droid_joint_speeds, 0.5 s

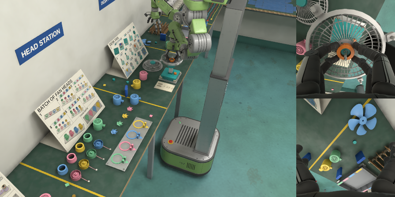R joints 27 31 11 66 128 137 147, 553 -437 185, 0 0 -100, 70 -71 0, 126, tips 18 -97 130, 18 97 132, -18 97 132, -18 -97 132. L joints -56 -50 84 65 138 122 -150, 254 -52 155, 1 0 -100, -96 -28 -1, 28, tips 19 22 146, 18 -22 146, -18 -23 146, -18 22 146. Torso joints 819. Base. Camera -223 1602 1197, 28 -71 -64, -92 -39 3

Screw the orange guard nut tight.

[0.00, 0.00, 0.00, 0.00, 0.00, 0.00, 0.00, 0.00, 0.000, 0.000, 0.000, 0.000, 0.000, 0.000, 0.000, 0.000, 0.000, 0.000, 0.000, 0.000, 0.00, 0.05, -0.07, 0.05, -0.03, 0.05, 0.42, 0.69, 0.000, 0.002, 0.001, 0.000, -0.002, 0.000, 0.000, 0.000, 0.001, 0.000, 0.002, 0.001, 0.000, 0.000, 0.000, 0.000]
